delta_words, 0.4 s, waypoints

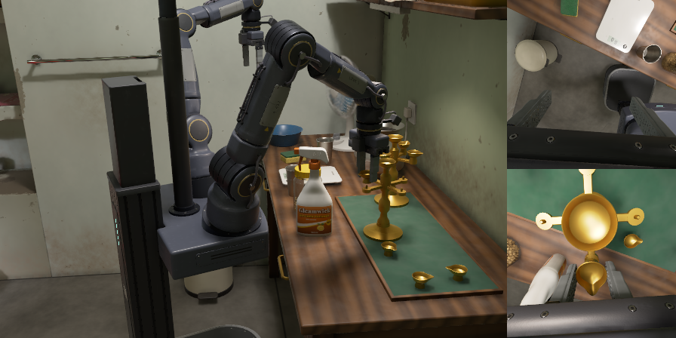R 295 521 1369, 0 100 0, 50 0 -87, 39. L -13 297 1934, 0 100 0, 39 0 -92, 110. Base. Camera 727, -1 34 94, 100 3 0

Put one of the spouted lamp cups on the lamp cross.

R left 1 down 10 near 1 close 10 L right 0 tipaway 0 B500500500
